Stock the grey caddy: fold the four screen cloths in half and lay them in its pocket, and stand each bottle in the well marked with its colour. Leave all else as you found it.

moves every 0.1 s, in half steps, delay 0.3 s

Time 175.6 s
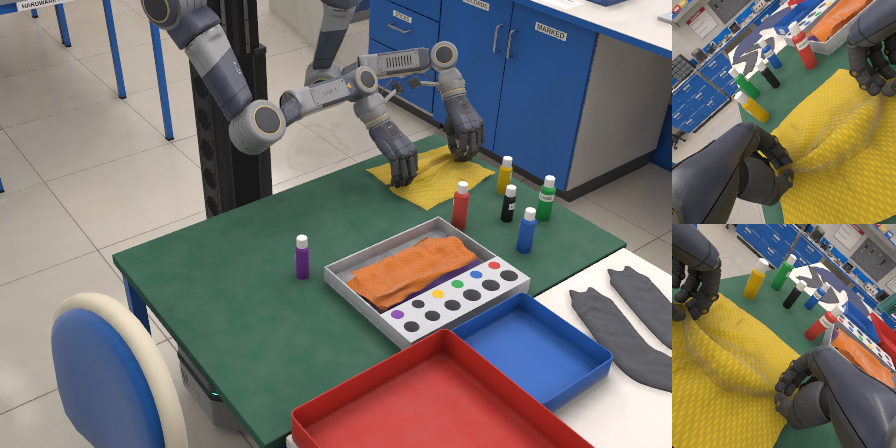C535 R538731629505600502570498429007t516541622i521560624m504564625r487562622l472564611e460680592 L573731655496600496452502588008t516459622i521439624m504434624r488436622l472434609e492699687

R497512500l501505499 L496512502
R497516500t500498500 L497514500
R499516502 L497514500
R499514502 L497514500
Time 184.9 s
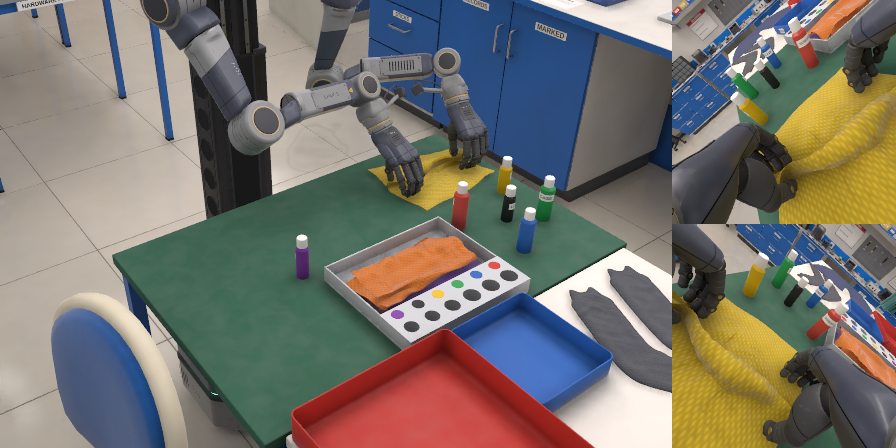C535 R538735628505600503570498429060t516510624i521585626m504584625r487585622l472588609e459681593 L575735653497600496452503588020t515470623i521435625m504435625r488435621l472433609e492699688

Rt500502500 Lt501492498i500505499m500502499
Rt500501500 Lt501492498
Lt501496499r500502500l500502500
Lt500502501i500499500m500502500
Lt499504501
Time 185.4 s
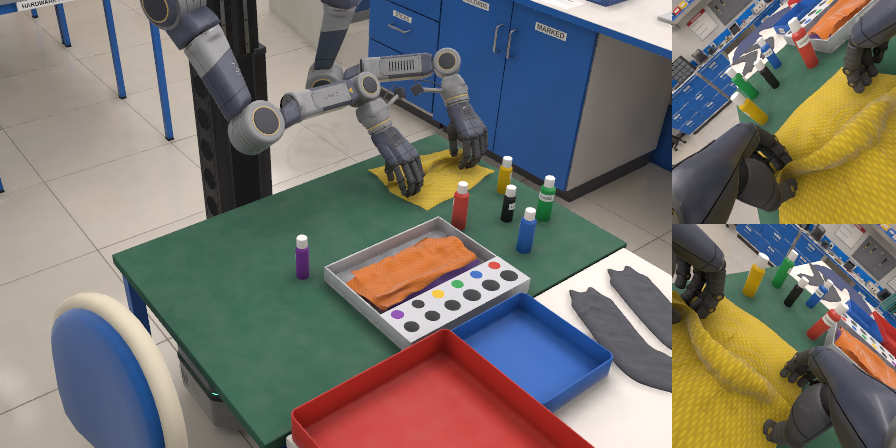C535 R538735628505600502570498429060t516510624i521585626m504585625r487585622l472588609e459681593 L575735653497600496452503588012t516464622i521439624m504435625r488440621l473438609e492699688

Lt499504501i500498501
Rt500500501
Lt500503501
Lt500503501i500499500
Lt500503501
Rt499500500
hold
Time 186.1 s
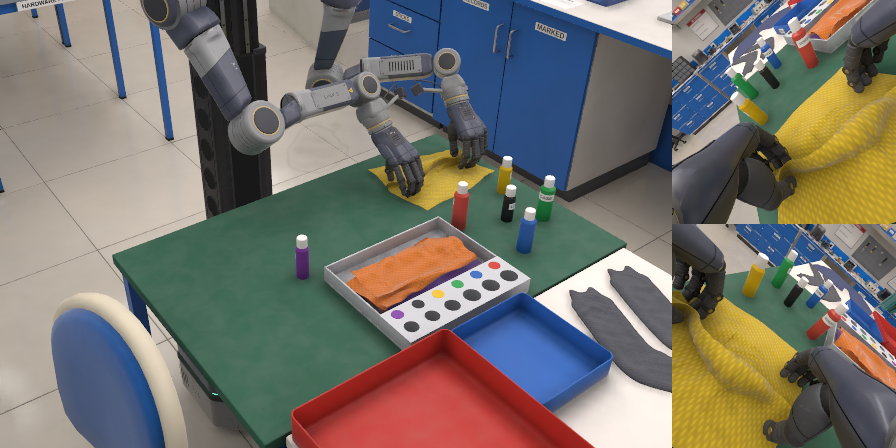C535 R538735628505600503570499429060t515510625i521585626m504585625r487585622l472588609e459681593 L575735653497600495452503588014t515466623i521438625m504435625r488441621l473439609e492699688

Rt499499500
Lt500504501
hold
hold
R497504500t499499499 Lm500501501
hold
hold
Rt499499500 Lr500501500
hold
Ll500501500
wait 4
Rm500501501
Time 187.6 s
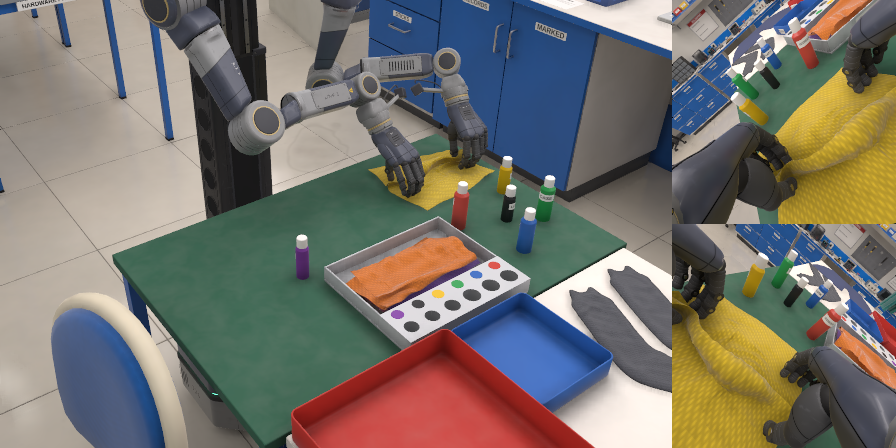C535 R539735628505600502570498429061t515509624i521585626m504584626r487585622l472588609e459681593 L575735653497600495452503588016t515467624i521437625m504436625r488442621l473440609e492699688

hold
hold
hold
Rt499498501m500502500
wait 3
Rm500499500
hold
hold
Rt498498499 Lt500501500
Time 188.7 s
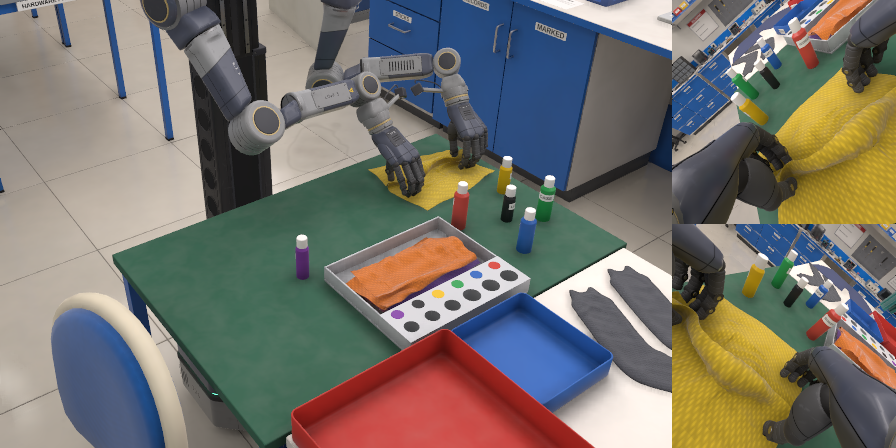C535 R539735628505600503570499428061t515509625i521585626m504585625r487585622l472588609e459681593 L575735653497600495452503588016t515467624i521437625m504436625r488442621l473440609e492699688

Lt500497500i500502500m500502500
Lt500494498i500504499m500503499
hold
Lt500497499r500501500
Rm500499500 Lt500500501
hold
Lt500501501i500499501
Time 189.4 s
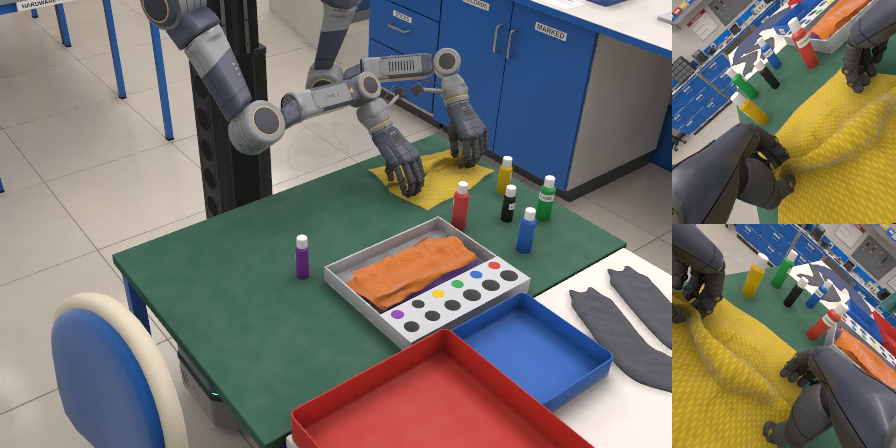C535 R539735628505600502570498428062t515508624i521585626m504585625r487585622l472588609e459681593 L575735653497600495453503588009t515463623i521441624m504436625r488443621l473440609e492699688

Lt500502500m500502500l500501500
hold
Rt499499500 Lr500501500l500501500
Lt500502501
Rm500498500 Lt500502501
Li500499500
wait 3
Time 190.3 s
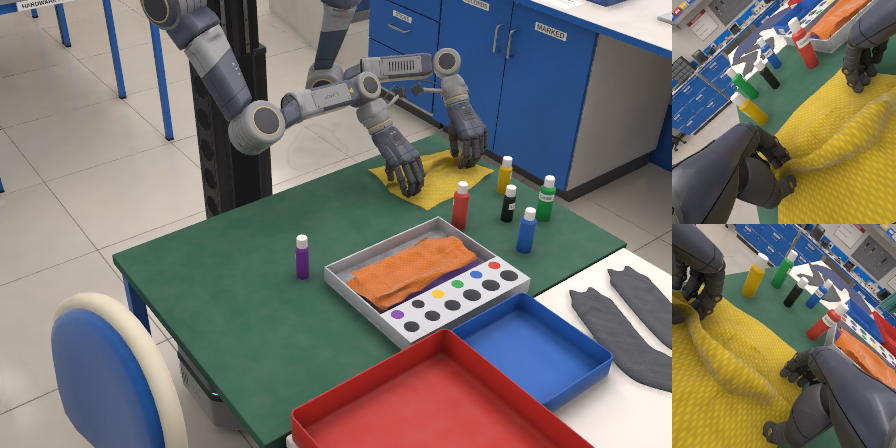C535 R539735628505600502570498428062t515508624i521585626m504585625r487585622l472588609e459681593 L575735653497600495452503588012t515465624i521439625m504436625r488444621l473441609e492699688

hold
Lt500503500
Rt499500501
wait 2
R497504500 Lt500500501
Rm500501500 Lt500498500i500501500
Rt498499499 Lt500499500
hold
L498504503t500501500
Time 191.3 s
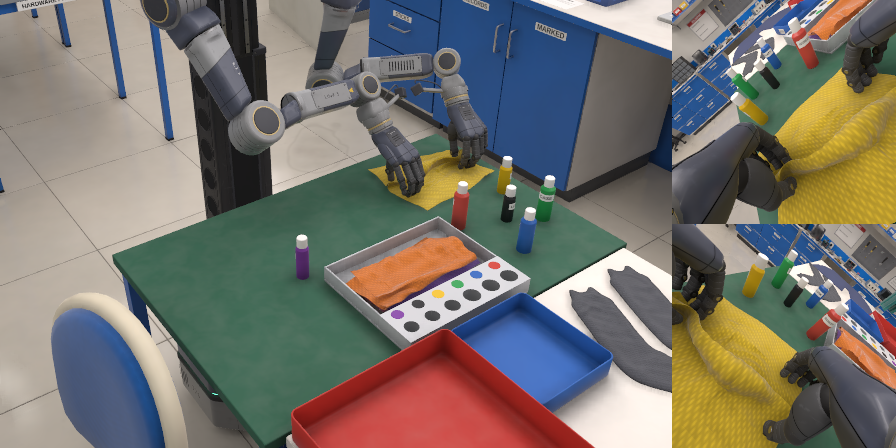C535 R539735628505600503570499429060t515509625i521585626m504584625r487585622l472588609e459681593 L575735653497600495452503588013t515466624i521440625m504436625r488444621l473441609e492699688

Li500499500
Rt499499500m500501500
hold
hold
hold
Rm500502500
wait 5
Rm500500501
hold
hold
hold
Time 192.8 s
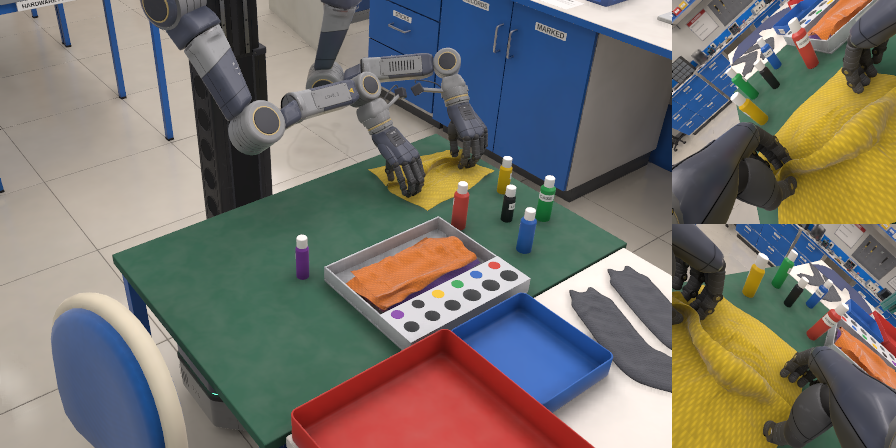C535 R539735628505600502570498429061t515509624i521585626m504585626r487585622l472588609e459681593 L575735653497600495453503588014t515466624i521439625m504436625r488444621l473441609e492699687

hold
hold
hold
hold
Rt500499500
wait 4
Rm500500499 Lt500496500i500502500m500503500
Lt501492498i500505499m500505499
Lt501487496i499507498m501506499
R497504500 Lt501491497l500501500
Rm500500501 Lt500498499i500501499m500504499r500501500
L495504504t500501500i501500500m500503499
Lt500503501i500499501m500502500
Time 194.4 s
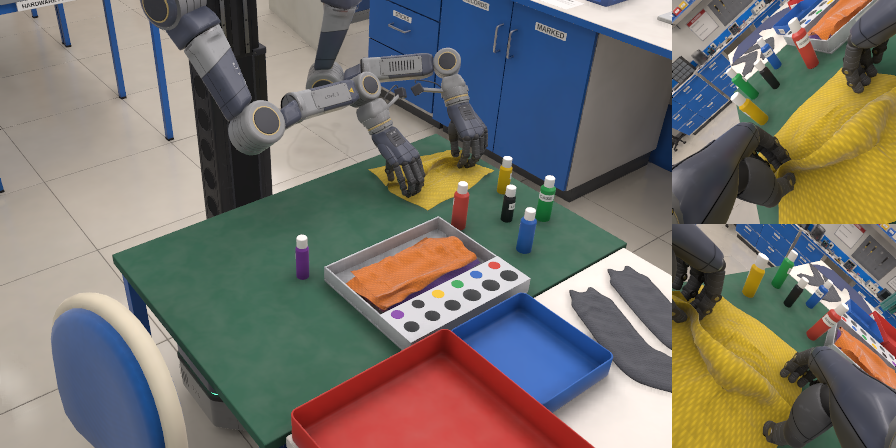C535 R539735628505600503570499429061t515508624i521585626m504585625r487585622l472588609e459681593 L575735653497600495452503588003t516459622i520443624m504438625r488444621l473442609e492699687

Rt499500500
Lt499503501
Li500499500l500501500
Lt499502501
Lt500502501
Lt500502501i500499500
Rm500501500
hold
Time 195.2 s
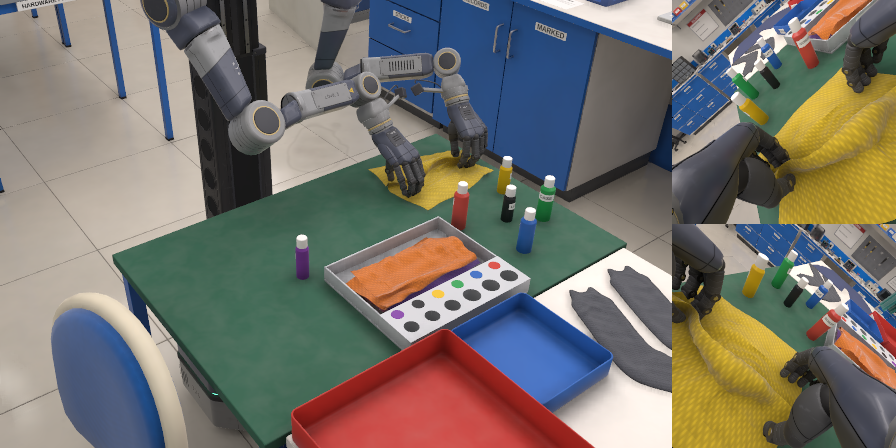C535 R539735628505600503570498429061t515509624i521585626m504585625r487585622l472588609e459681593 L575735653497600495452503588009t515464624i521441625m504438625r488445621l472443609e492699688

Rt500500501 Lt500502500
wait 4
Lt500499500
hold
Rt500500499
hold
Lt500501500
hold
hold
hold
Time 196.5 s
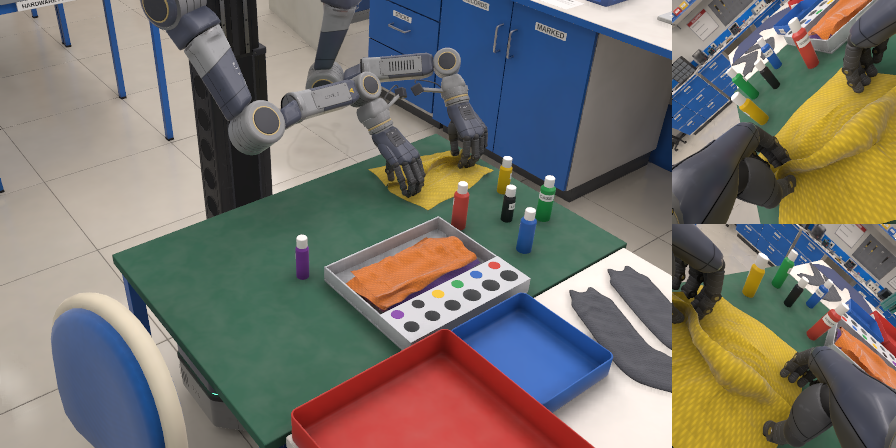C535 R539735628505600503570498429061t515509624i521585626m504585625r487585622l472588609e459681593 L575735653497600495452503588010t515465624i521441625m504438625r488445621l472443609e492699687

Rm500499500
Lt500499500
Li500501500
hold
hold
Lt500501500
Li500499500
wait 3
Lt500499500
Rt499501501 Li500501500
Rm500499501
hold
Lt500501500
Li500499501
hold
Li500499500
Lt500501501
hold
Rt500500499m500500499
hold
Ll500499500
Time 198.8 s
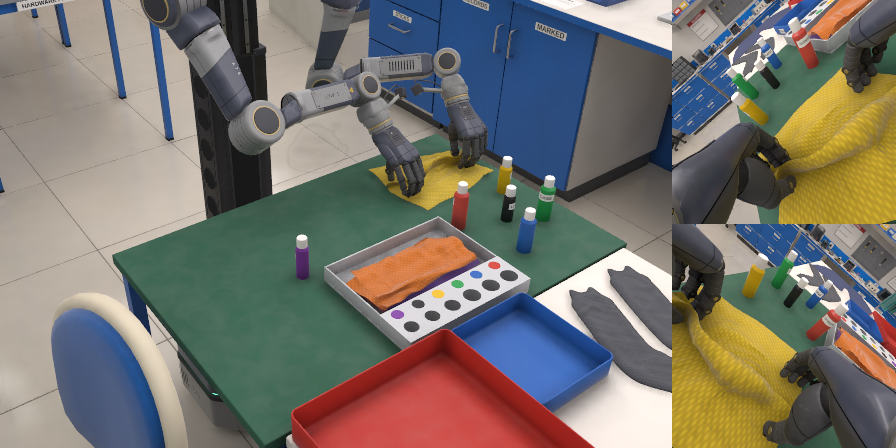C535 R539735628505600503570498429061t515509625i521585626m504585626r487585622l472588609e459681593 L575735653497600495452503588010t515464624i521441625m504438625r488445621l472443609e492699687

Lt500502500r500497500l500497500
Li500499500m500501500r500495500l500495500
Lr500495500l500495500
Rt500501500 Lt500503501m500502500
hold
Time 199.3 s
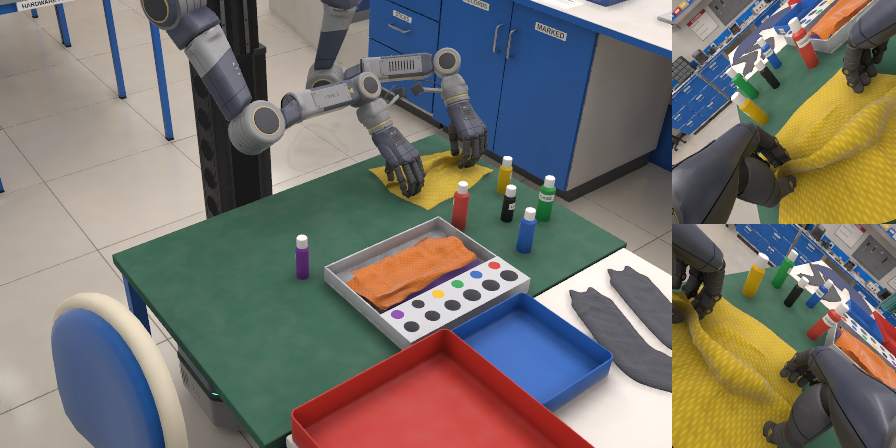C535 R539735628505600503570498429061t515508624i521585626m504585625r487585622l472588609e459681593 L575735653497600495452503588010t515465624i521440625m504438625r488442621l472440609e492699687

Lt500503501
Rm501500501 Lm500502500
Rt500501501 Lt500504501
hold
Lm500503500
hold
Lm500503499
Lt500504500
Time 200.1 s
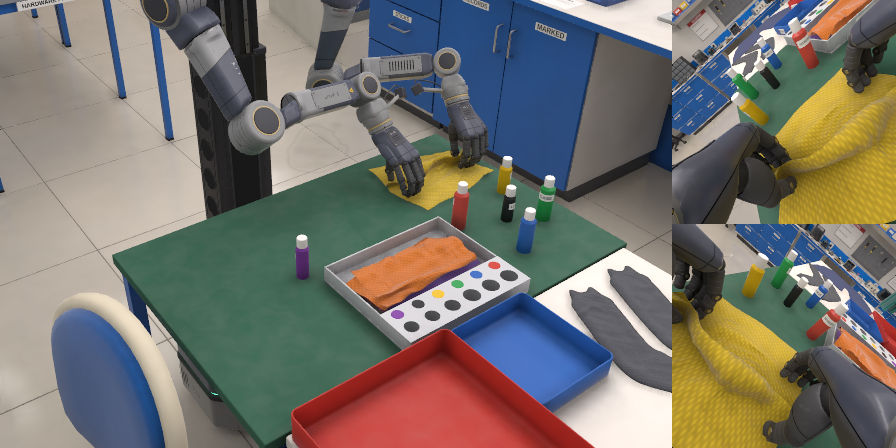C535 R539735628505600503570498428061t515509625i521585626m505585626r487585622l472588609e459681593 L575735653497600495452503588012t515466624i521440625m504439626r488439621l472437609e492699687

Rm499500500
Lt500504501
Lt500504501
Lt500501501r500504500l500504500
Lt501496499i500503499r500506500l500506500
Lt501492498i500505499m500503499
Lt501494498i500504499
Rt500500499 Lt500497499i500501500
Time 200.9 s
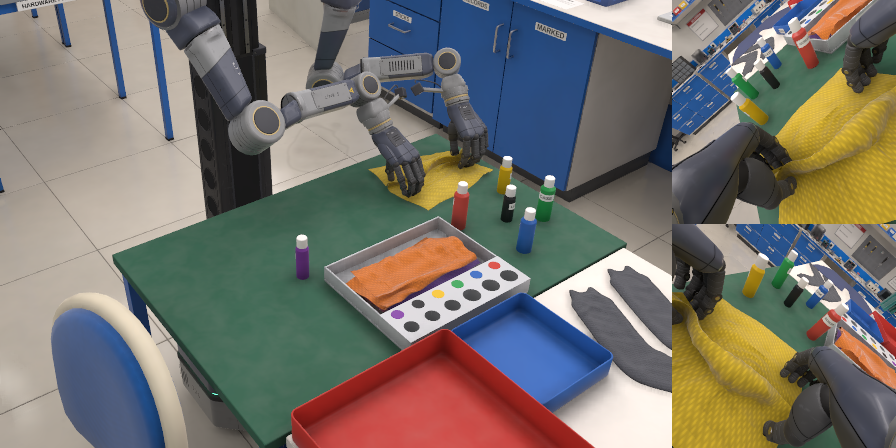C535 R539735628505600503570498429061t515509625i521585626m504585625r487585622l472588609e459681593 L575735653497600496452503588011t515466624i521440625m504440625r488441621l472439609e492699687

Lt500501500m500502500r500501500l500501500
Lt499503501i500498501
Lt500503501
Lt500503501
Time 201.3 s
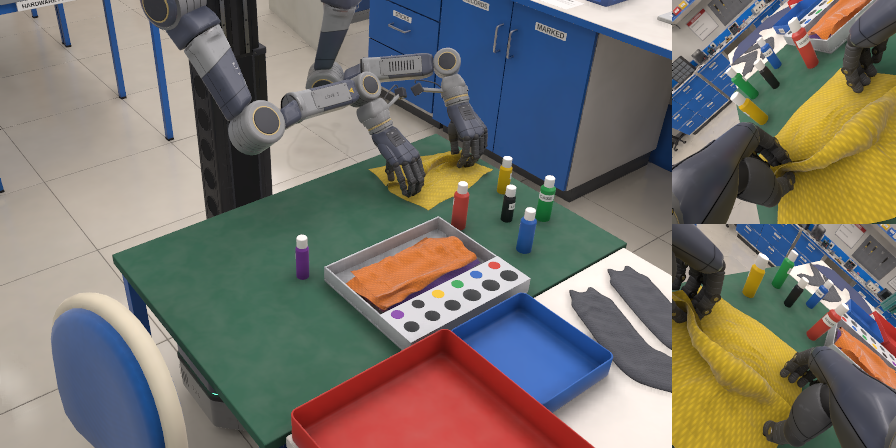C535 R539735628505600503570498429061t515508624i521585626m504585625r487585622l472588609e459681593 L575735653497600495453503588004t516461623i521443624m504441625r488446621l472444609e492699688

hold
hold
Lt500502501
Rt500501501m501500500
Lr500501500l500501500
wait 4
Rm499500500
hold
hold
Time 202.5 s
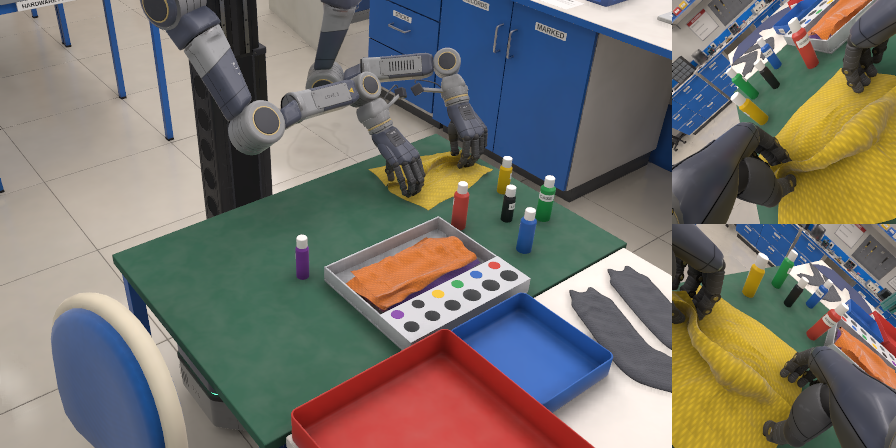C535 R539735628505600503570498429061t515508624i521585626m504585625r487585622l472588609e459681593 L575735653497600495452503588007t515464624i521442625m504441625r488447621l472445609e492699687

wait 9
Rt500500499
hold
hold
hold
hold
hold
Rt500501501
hold
hold
hold
hold
Rm501500501
hold
hold
hold
hold
hold
hold
Rm499500500
hold
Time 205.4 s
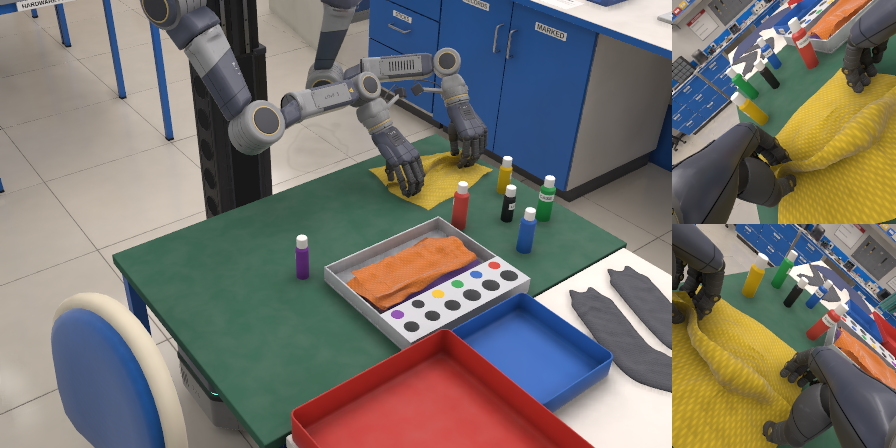C535 R539735628505600503570498429061t515509625i521585626m504585625r487585622l472588609e459681593 L575735653497600495452503588007t515464624i521442625m504441625r488447621l472445609e492699687

hold
hold
hold
hold
hold
Rm500500499
hold
hold
hold
Rm500500501
hold
hold
hold
hold
hold
Rm500501500
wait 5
Rt500500499
hold
Rm501501500
R497504500
hold
Rt500500501
hold
Rt499500501m500501501
hold
hold
hold
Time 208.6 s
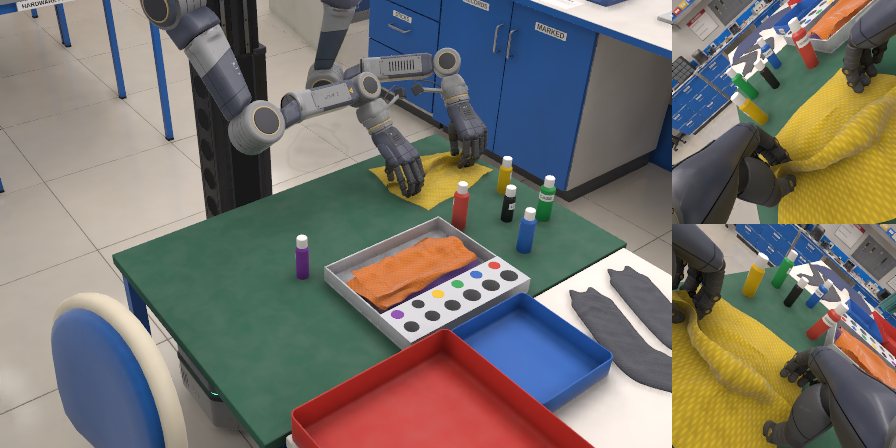C535 R539735628505600503570498429061t515509625i521585626m504585625r487585622l472588609e459681593 L575735653497600495452503588007t515464624i521442625m504441625r488447621l472445609e492699687

hold
Rm499501500
hold
hold
hold
hold
hold
hold
Rm500501500
Rt500499500
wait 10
Rm501501501
hold
hold
Rt500499499
hold
hold
Rm500502500
hold
Rt500500501m499502500
hold
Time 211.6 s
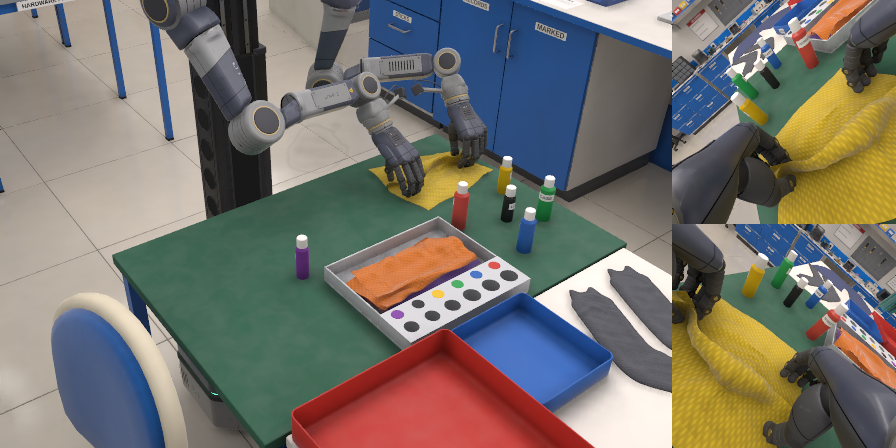C535 R539735628505600502570498429061t515509624i521585626m504585625r487585622l472588609e459681593 L575735653497600495452503588007t515464624i521442625m504441625r488447621l472445609e492699687

hold
hold
hold
hold
Rm500501500
hold
hold
hold
hold
hold
hold
hold
Rm500500501
hold
hold
hold
Rm500501500
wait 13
Rm500501500
hold
hold
hold
hold
hold
hold
Rt500499499
hold
hold
hold
hold
Rt500500501
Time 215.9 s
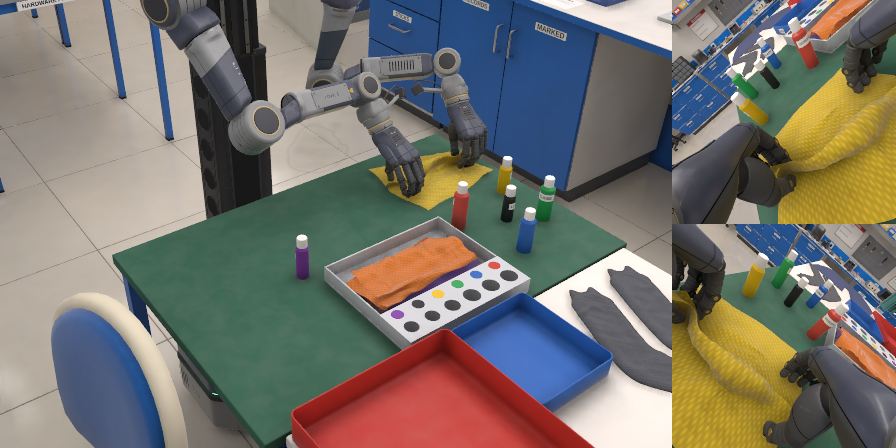C535 R539735628505600502570498429062t515508624i521585626m504585625r487585622l472588609e459681593 L575735653497600495452503588007t515464624i521442625m504441625r488447621l472445609e492699687

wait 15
Rm500500501
hold
hold
hold
hold
hold
hold
Rm499501500
hold
hold
hold
hold
hold
Rm500501500
hold
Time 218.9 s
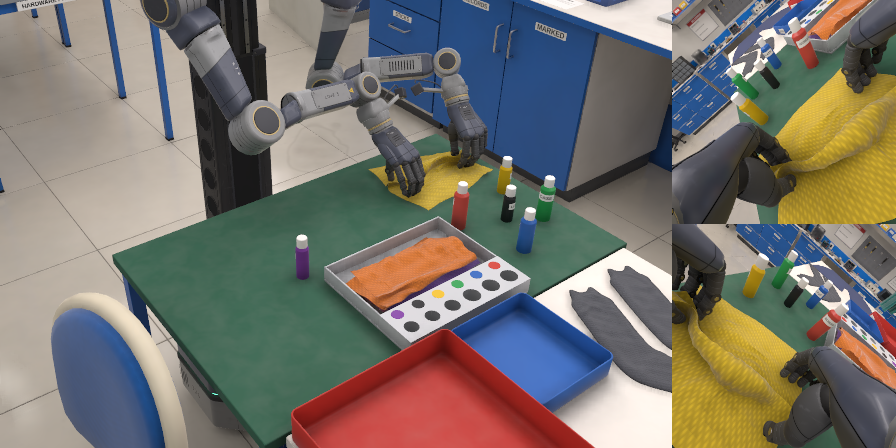C535 R539735628505600503570498429061t515509624i521585626m504585625r487585622l472588609e459681593 L575735653497600495452503588007t515464624i521442625m504441625r488447621l472445609e492699687

hold
hold
hold
hold
Rm501500500
hold
hold
hold
hold
hold
Rm500501500
hold
hold
Rm499500500
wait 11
Rm500500501
hold
hold
hold
hold
Rm501501500
hold
hold
hold
Rm500501500
hold
hold
hold
hold
hold
Rm499501500
hold
hold
hold
hold
Rt500500499
hold
hold
hold
Rt500501501 L498506503
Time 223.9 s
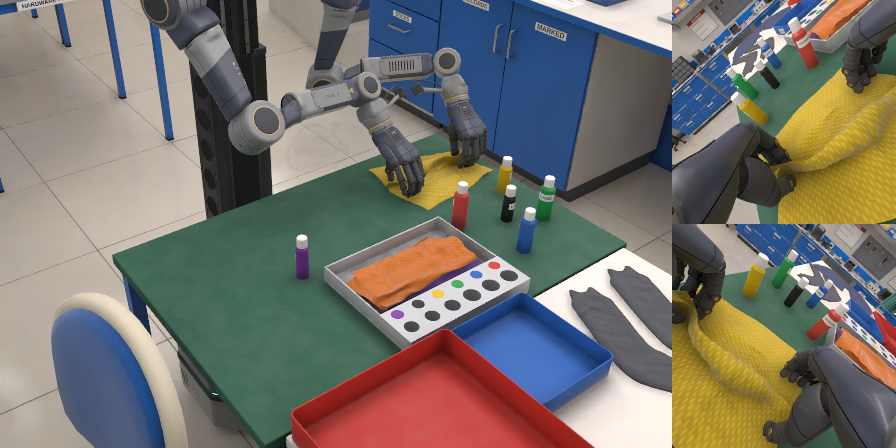C535 R539735628505600503570498429061t515509624i521585626m504585625r487585622l472588609e459681593 L575735653497600495452503588007t515464624i521442625m504441625r488447621l472445609e492699687

Rm500500501
hold
hold
R497506500
hold
hold
hold
hold
hold
hold
Rt501500500m501500500
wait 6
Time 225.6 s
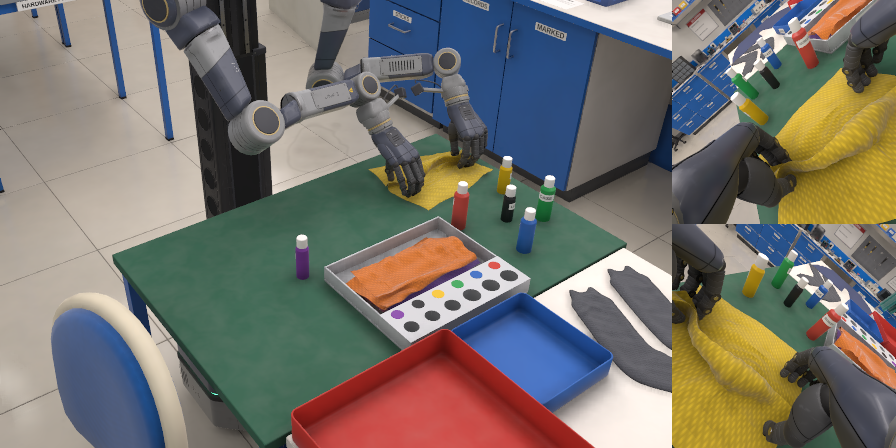C535 R539735628505600503570498429061t515509625i521585626m504585625r487585622l472588609e459681593 L575735653497600495453503588007t516464624i521442625m504441625r488447621l472445609e492699687

Rt500500501m499500500
hold
hold
Rt500499500
hold
hold
hold
hold
Rt500499499
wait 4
Rm501500500
hold
hold
hold
Rt500500501
hold
hold
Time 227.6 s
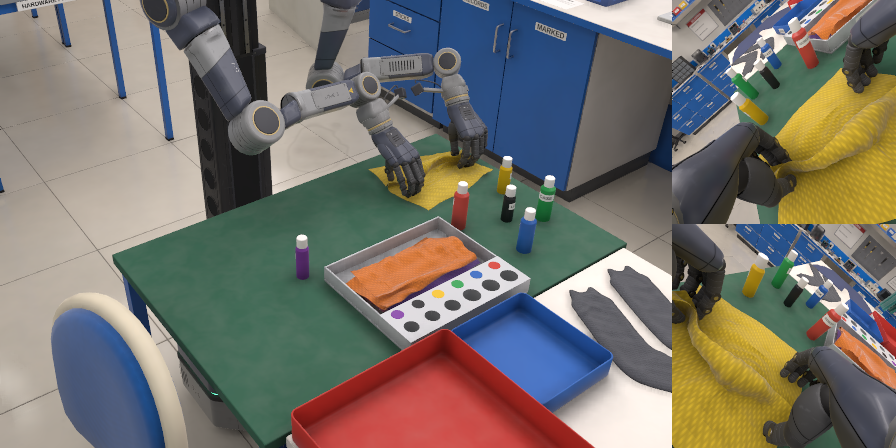C535 R539735628505600503570498429061t515509624i521585626m505585625r487585622l472588609e459681593 L575735653497600495453503588007t516464624i521442625m504441625r488447621l472445609e492699687

Rm499499501
Rm499500500
hold
hold
Rt500499500
hold
hold
hold
hold
Rm500500501
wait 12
Rm500500499
hold
hold
Rt500499499
Rm500500501
hold
R497504500t500499500
hold
hold
hold
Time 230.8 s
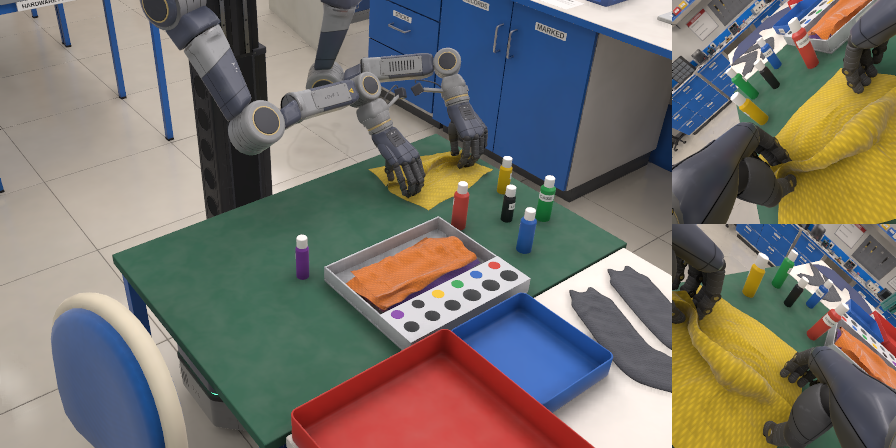C535 R539735628505600502570498429061t515508624i521585626m504584625r487585622l472588609e459681593 L575735653497600495453503588007t516464624i521442625m504441625r488447621l472445609e492699687

Rt500500501
Rm500501500
hold
hold
hold
hold
hold
hold
Rm500501501
hold
hold
Rm500502500
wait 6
Rt499499500
hold
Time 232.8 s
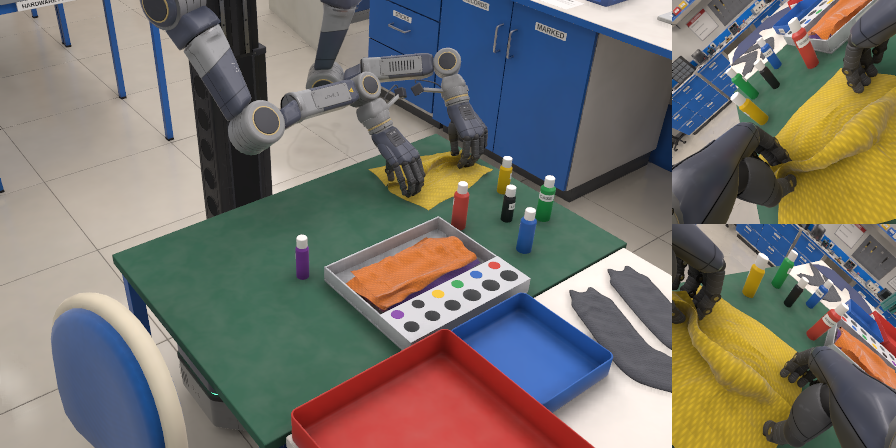C535 R539735628505600502570498429061t515508624i521585626m504585625r487585622l472588609e459681593 L575735653497600495453503588007t516464624i521442625m504441625r488447621l472445609e492699687

hold
hold
hold
Rt500498500
hold
hold
hold
hold
hold
hold
R497506500t499498499
hold
hold
hold
hold
hold
Rt499499501m500502501
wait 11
Rm500503500
hold
hold
hold
hold
Rt500499500
hold
Rm500501501
